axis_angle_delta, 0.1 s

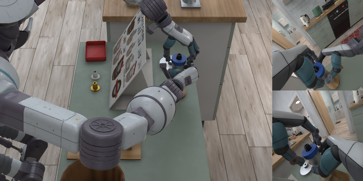R 800 81 898, -17 86 -49, 98 20 1, 41, tips 24 26 153, 30 87 154, 6 88 154. L 797 82 960, 0 1 -100, -98 21 0, 65, tips 22 -15 153, 30 -100 155, 6 -100 154. Base. Camera 535 -1175 2013, 5 72 -70, 100 -7 0

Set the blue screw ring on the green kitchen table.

right position: -0.1 0.0 -0.9; rotation: -0.37 0.92 0.10 0.9; gripper: 2.6; thumb: 0.3 5.0 -2.0; index: -0.1 -3.3 -1.2; middle: 0.0 -1.8 -0.6
left position: 0.2 0.0 0.0; rotation: -0.06 0.01 -1.00 16.0; gripper: 6.4; thumb: 0.0 0.0 0.0; index: 0.0 0.0 0.0; middle: 0.0 0.0 0.1
base: 0.0 0.0 0.0
